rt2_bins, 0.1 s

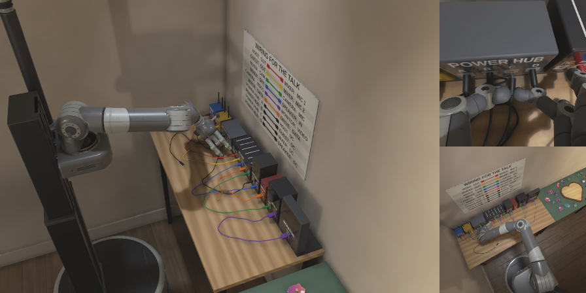R 730 206 43, 61 -11 -78, -14 -99 3, 3, tips 0 -15 159, 30 94 177, 0 11 161, -30 94 176. Base. Camera 156 -1349 1382, 26 72 -64, 94 -35 -1

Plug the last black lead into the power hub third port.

0 129 128 128 128 128 128 255 128 128 128 128 129 128 128 128 128 128 129 127 128 128 128
